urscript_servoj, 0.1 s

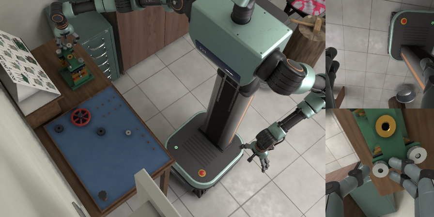R joints 17 57 46 54 -82 -11, 388 -706 983, 0 0 -100, 91 -42 0, 29, tips 0 -24 145, 12 22 146, -12 22 147. L joints -57 21 118 13 -60 101, 92 310 836, 0 0 -100, 0 -100 0, 126, tips 0 75 145, 12 -74 147, -12 -74 147. Torso joints 893. Base. Camera 825 413 2446, -33 -32 -89, -73 68 2
servoj([0.3002, 0.9870, 0.8087, 0.9353, -1.4230, -0.1896]) # right
rq_move(197) # right
set_thumb([0.000, -0.024, 0.145]) # right
set_index([0.012, 0.022, 0.146]) # right
set_middle([-0.012, 0.022, 0.147]) # right
servoj([-0.9875, 0.3715, 2.0536, 0.2337, -1.0470, 1.7664]) # left
rq_move(0) # left
set_thumb([0.000, 0.075, 0.145]) # left
set_index([0.012, -0.074, 0.147]) # left
set_middle([-0.012, -0.074, 0.147]) # left
set_torso([0.893])
set_base([0.000, 0.000, 0.0000])

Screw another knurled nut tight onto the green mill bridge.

servoj([0.3063, 0.9867, 0.7969, 0.9403, -1.4224, -0.7056]) # right
set_thumb([0.000, -0.023, 0.145]) # right
set_base([0.000, 0.000, -0.0005])
